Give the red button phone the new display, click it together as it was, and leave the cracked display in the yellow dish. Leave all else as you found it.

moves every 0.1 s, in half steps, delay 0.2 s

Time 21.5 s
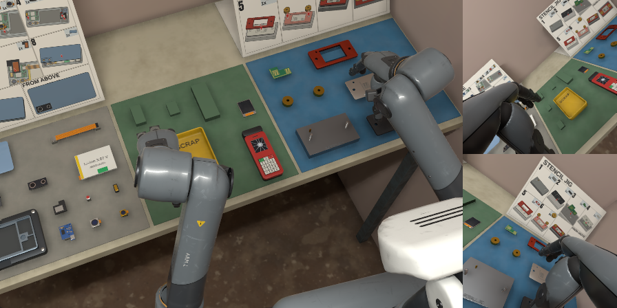C561 R580738417500600500476500597096t517487622i529606624m506607625r482607621e627739331 L481724363501600500524499403096t517513622i529394623m506393625r482393621e483747286

hold
B505500500
B516500500
B526500500
B527500500
B516500500
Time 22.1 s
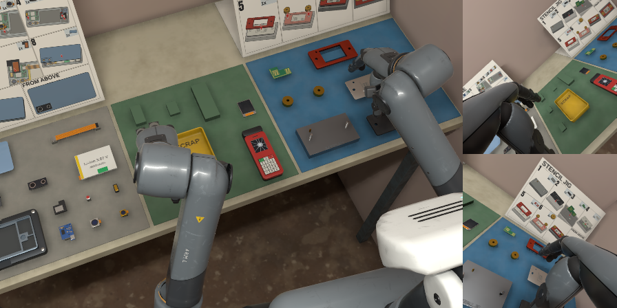C561 R579737420500600501477499597096t517487622i529606624m506607625r482607621e627739333 L480724366500600500524500403096t517513622i529394623m506393625r482393621e483747289

hold
hold
B500500500
Lm500504500
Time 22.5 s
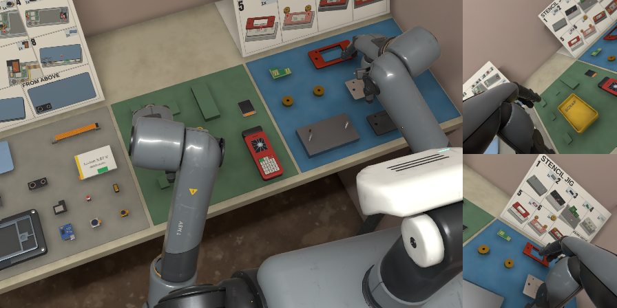C561 R577739428500600500476500597096t517487622i529606623m506607625r482607621e625739341 L478725374501600499524499403096t517513622i529394623m506393625r482393621e481747296

Lm500524498r501516502
Lm500550481r504543493
Li500501500m500554458r505561466
Lm500533458r503546449
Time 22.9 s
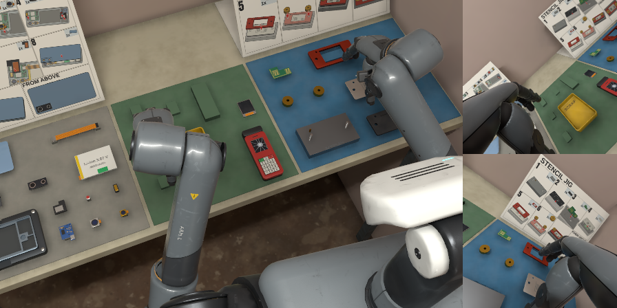C561 R577739428500600500477500597096t517487622i529606623m506607625r482607621e625739341 L478725374501600499524499403094t517513622i529394623m506410624r483404623e481747296

Lm500512475r501521460
Lr500504482
Lm500501495r500501493
Lr500499495
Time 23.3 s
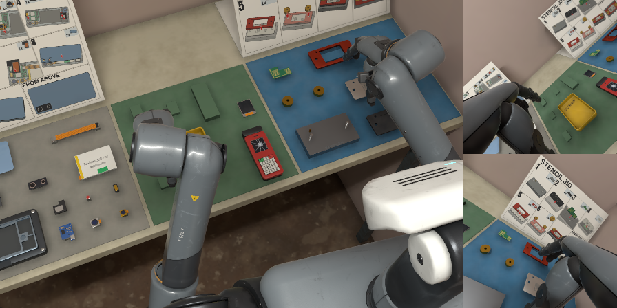C561 R577738427500600500477500597096t517487622i529606623m506607625r482607621e625739341 L478724373501600500524500403071t517513622i529395624m506456579r487460573e481747296

Rt511507502i501505498m500502500
Rt543532500i501512494m500510498r499506498
Rt559562484i503526484m500522494r499514495
Rt544584463i504532475m500533486r497527485
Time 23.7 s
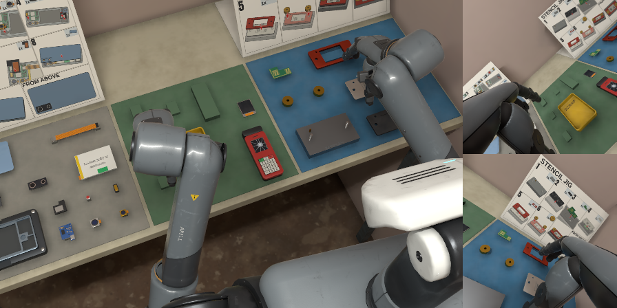C561 R577738427500600500477500597096t525492624i529609622m506608625r482607621e625739341 L478724373501600500524499403071t517513622i529395624m506456575r487460567e481747296

Rt500585454i503523481m500529484r497528481
Rt479556467i501510490m500519487r498519485
Rt484522488i500504496m500508493r499507494
Rt494503500m500498501r500500499
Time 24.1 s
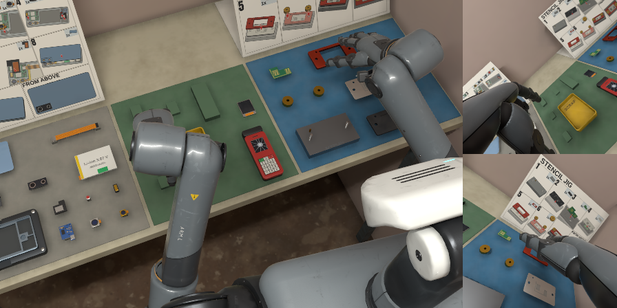C561 R577738427500600500477500597037t576588581i533639602m506645609r479638604e625739341 L478724373501600499524499403071t517513622i529395624m506456575r487460567e481747296

Rt495495508i499493506m500459520r502480514
Rt489489514i498480516m500409505r506434518
Rt479484515i497473518m500404464r508404484
Rt476486510i498481510m500440441r506424444
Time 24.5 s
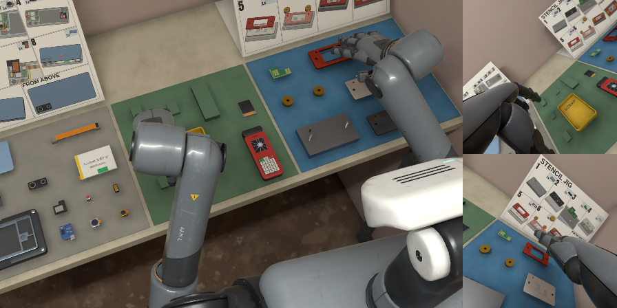C561 R577738427500600500477500597016t563595582i532634606m506622622r480627611e625739341 L478724373501600500524499403071t517513622i529395624m506456575r487460567e481747296

Rt483491504i499490504r502467444
Rt490492499i500497501m500498483
Rt496493496i499495501m500500494r500501492
Rt497492493i500502499 Lt500498500i499504501
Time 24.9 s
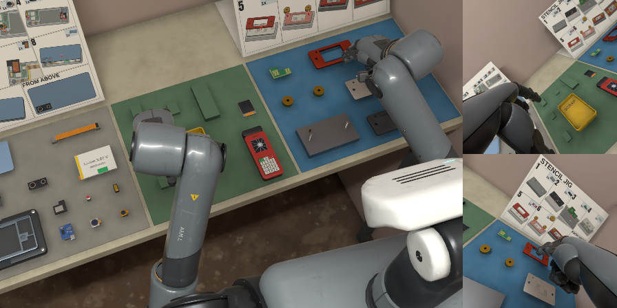C561 R577738427500600500477500597000t540584600i530610622m506540568r487537564e625739341 L478724373501600500524499403071t517513622i529395624m506456575r487460567e481747296

R493502492500496500500i500504498m500500499 L508506506500506500500t500493502i499512502e489498495
R485506480500492500500t499498499i501504498 L521516512500514500500t500488502i499516499e487500490
R476510467500488500500t499499499i500504498 L535526519500524500500t500487501i499513495e495502487
R469512459500484500500 L545532526500532500500i499511489
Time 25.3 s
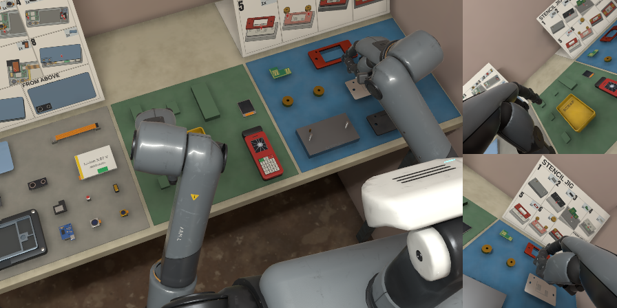C561 R576739426500600500475500597000t536578595i529606623m506540564r487538559e625739340 L480725374501600499521499402063t517509623i528404625m506456575r487460567e480746296

R467514453500482500500 L551536528500536500500i500505493e490498489
R465514452500480500500 L553538529500538500500t500497495i500504493e486498491
R463514452499480502500 L552540531503538499500t500492490
R461514451497480501500 L553540532503538499500t500495493i500501498
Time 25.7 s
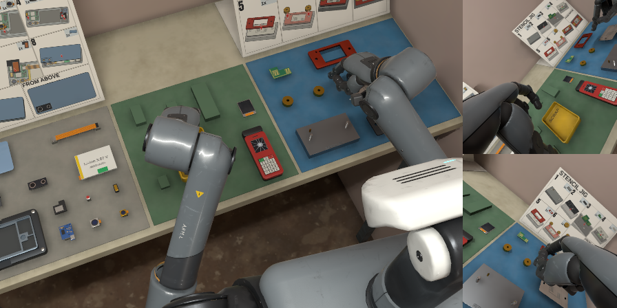C561 R570741416500600501463500593000t536577594i529605624m506540565r487538559e626741335 L489733379500600499497499400044t517497624i527418615m506456575r487460567e478746294

R464514450498480499500 L554540530500538500500t500496493
R466516451500482500500 L554538530500538500500t500499499i500501500
R465516452499482502500 L553538532501538498500t500496501i500504499m500500498r500500499
R463516452499480502500 L553540532501538498500t500499497i500499500m500500499r500501500
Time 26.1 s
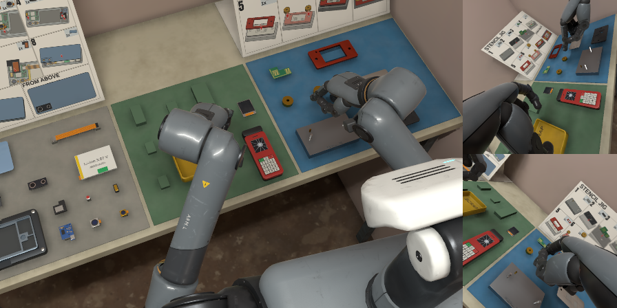C561 R562745406500600500450500586000t536577594i529605624m506540565r487538559e626743330 L501741386500600499469499405036t517490614i527419612m506456575r487460567e477746294

R463516452500480500500 L552542531501538498500t500498499i500502500r500500499
R463520452500480500500 L553542529503538499500t500501498i500498501m500500501r500500501
R465522452500480500500 L553542529503538499500t500500498
R467522453498482499500 L551544528500538500500i500498500
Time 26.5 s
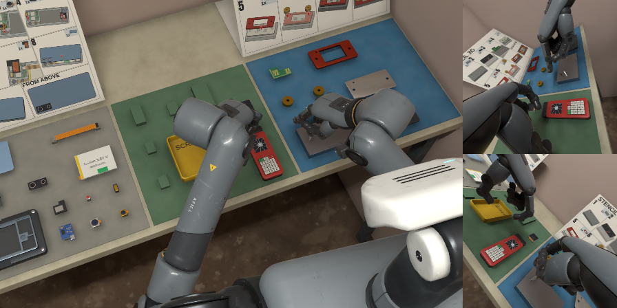C561 R554748395500600501437500578000t536577594i529605624m506540565r487538559e627744325 L513751393500600499443499418033t517488613i527421612m506456574r487460566e477745299

R469524459497482501500 L543546525500534500500
R471528464499482502500 L538546522501532498500
R480528473500486500500 L527538517503526499500
R490524484500490500500 L515530510503520499500
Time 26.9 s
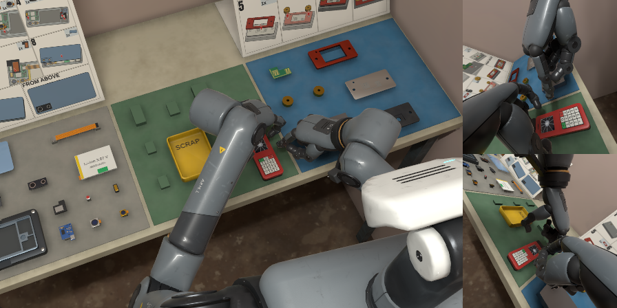C561 R546754385500600500427500568000t536577594i529606624m506540565r487538559e628745322 L523761399500600499423499436033t518488611i527419613m506456575r487460567e477743306

R496514494 L505518503
R501506498 L500506500500502500500
hold
hold
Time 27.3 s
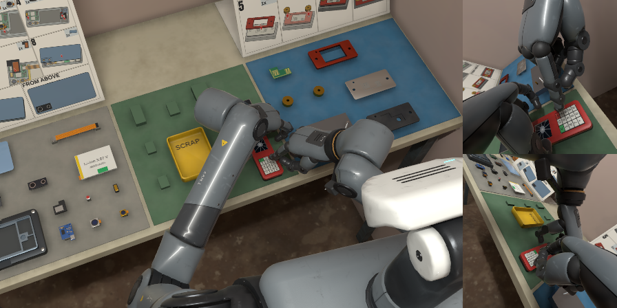C561 R544758382500600500423500564000t536577594i529605624m506540565r487538559e629745320 L526766401500600500416500446033t518488611i527419612m506456575r487460567e477742309

R498512499 L497504496
R497526496502502501500 L494510493
R497532496 L495518496
R499528497 L498524499
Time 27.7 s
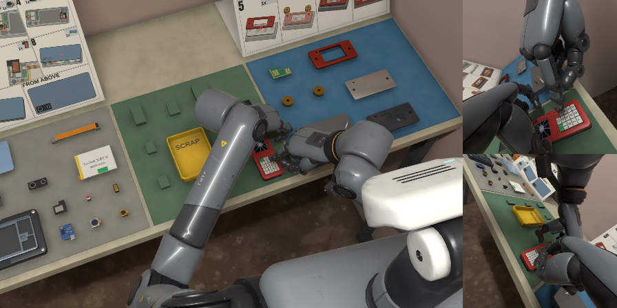C561 R544760382500600500423500564000t536577594i529606624m506540565r487538559e630745319 L525767400500600500416500446033t518488611i527419612m506456575r487460567e477742309

R500524500 L500524500
R500524500 L500518500t500498497i500503497e510506494
R500520500 L500512500t500496497i500505497e509504495
R500522500498500499500i501504497 L500508500t500496497i500505497
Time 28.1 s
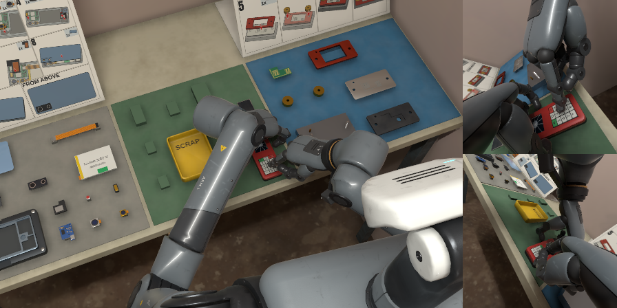C561 R544765382499600501424499564000t536577594i529606623m506540565r487538559e631745316 L525771400500600500416500446033t518488611i527420612m506456575r487460567e477742307

R499522502i501504497 Lt500499500i500504499
Ri501505496 Lt500497499r500500499
Lt500491498i499508497m500500498r500500497
Ri501504496 Lt501485496i499513495m500500497
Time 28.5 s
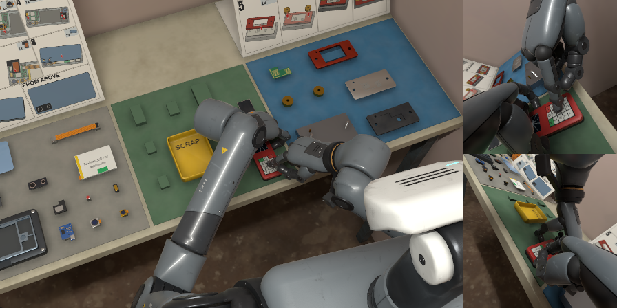C561 R544766382497600503424496564000t536577594i529607623m506540565r487538559e632745314 L525772399500600500416500446028t517485608i527424609m506456575r487460567e478743306

Ri500503496 Lt502483496i499515494m500500497r500500497
Ri500503497 Lt502483496i499515495m500500497r500500497
Ri501506497 L500498504m500500497r500500497
Ri500502500 L500496504m500500497r500500497
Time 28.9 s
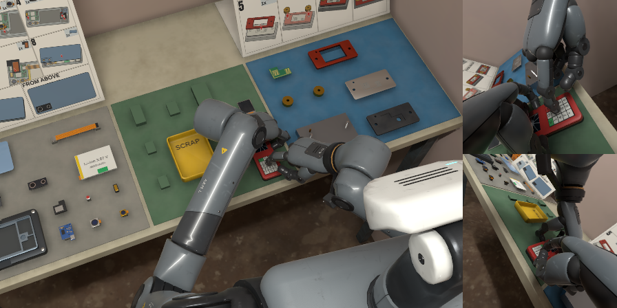C561 R544767382496600503424496564000t536577594i530610618m506540565r487538559e632745314 L525773399500600500416500446025t517482607i527425608m506456572r487460564e478743306

Ri500500501 L499492502m500500497r500500497
Ri500497502 L499488502
Ri500497503 L500490500m500500497r500499497
Ri500496503
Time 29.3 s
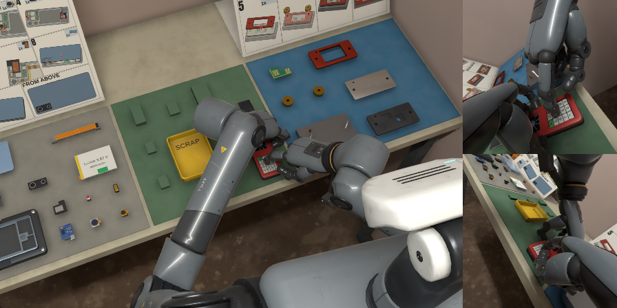C561 R544767382497600502424496564000t535577594i530614617m506540565r487538559e632745314 L525772400500600500416500446025t515482607i527425609m506456568r487460560e478743306

Lm500500497
Ri499495503 Lt504484497r500499499
hold
Ri499494503
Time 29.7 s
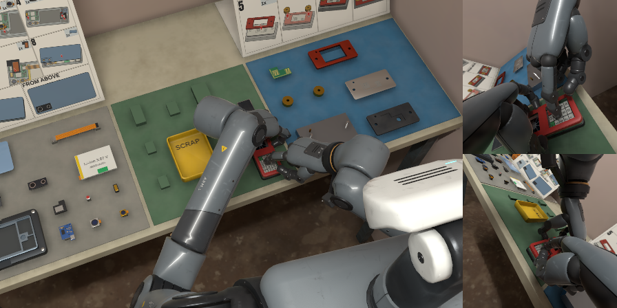C561 R544767382497600502424496564000t535577594i530614618m506540565r487538559e632745314 L525771399500600500416500446025t515482607i527425609m506456565r487459557e478743307

Ri499495502
Ri499494502 L498502504
Ri499494503
hold
Ri499493503
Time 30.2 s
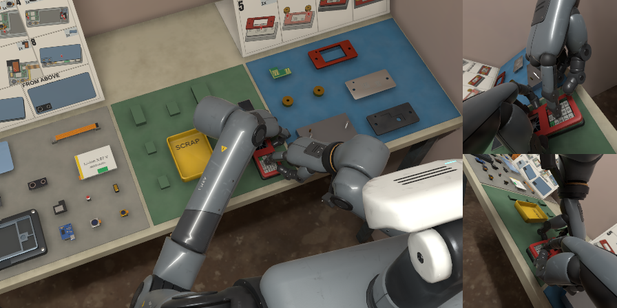C561 R544767382497600502424496564000t535577594i530613619m506540565r487538559e632745314 L525771400500600500416500446025t516482608i527425609m506456564r487458557e478743307

hold
R503496499 L499494502
R503468499i499492503 L499482502
R500446500 L491474509
R500442500i500501500 L479472521
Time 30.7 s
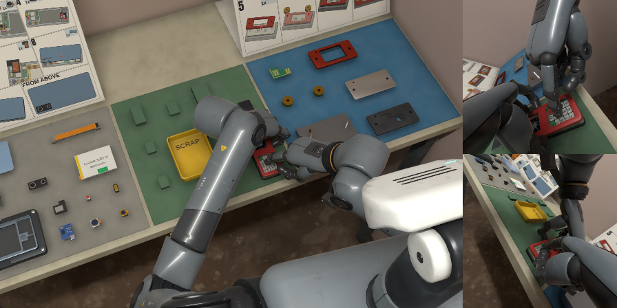C561 R544766382497600502424497564000t535577594i530611620m506540565r487538559e631745314 L525770400500600500416500446025t516482608i527425609m506456564r487458557e478743307

R501456498i500504498 L462478537
R500468500i500504498 L447490555
R499482502 L439496564
L437498568500498500500
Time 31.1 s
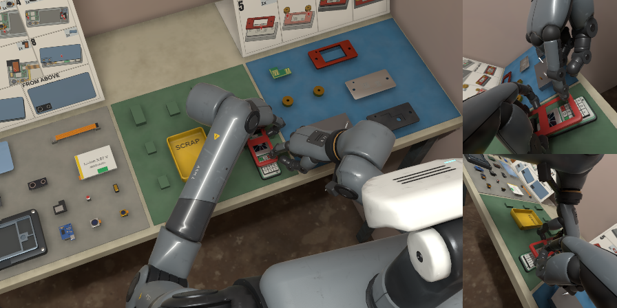C561 R544755382499600501424499564000t535577594i529607622m506540565r487538559e629745320 L521765404500600500416500446025t516482608i527425609m506456564r487458557e476740312

Ri500501500 L438500566
R501500498 L439500564
L439500564
L442502561
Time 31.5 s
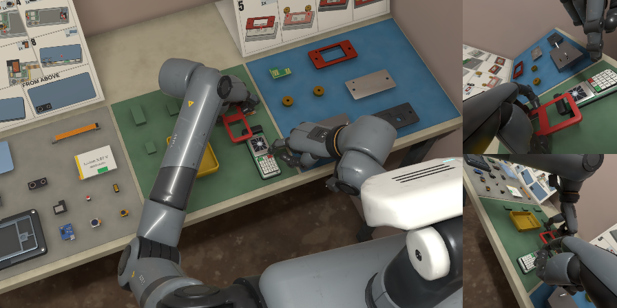C561 R544753382499600501424499564000t535577594i530610621m506540565r487538559e629745321 L507765419500600499416500445025t516482608i527425609m506456564r487458557e473733322

L452508550
L466516535500498500500
L482516520
hold
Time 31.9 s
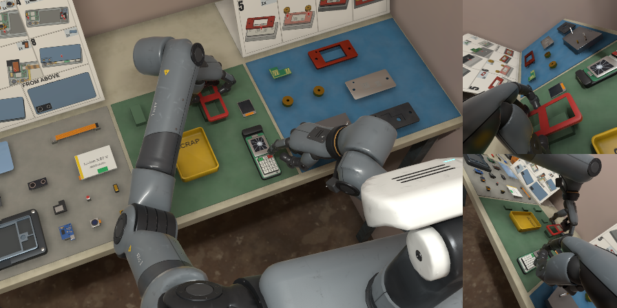C561 R544753382499600501424499564000t535577594i530610621m506540565r487538559e629745321 L495766432500600499416500445025t516482608i527425609m506456564r487458557e472723333

Lt504484496m500499499r500499500
L501500498502500501500
hold
hold
